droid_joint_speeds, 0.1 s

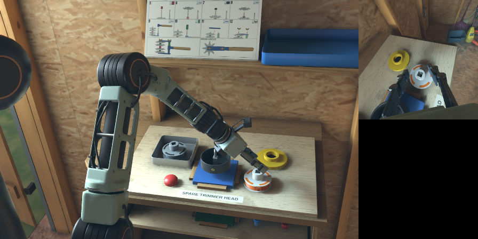R joints -18 34 -21 109 -59 17 -82, 635 -102 114, 49 -41 -77, -64 -77 -1, 61. Torso joints 357. Camera -363 -487 940, 71 48 -52, 52 -85 -8

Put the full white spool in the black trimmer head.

[-0.14, 0.19, -0.17, 0.00, -0.13, -0.16, 0.25, 0.60, -0.001]
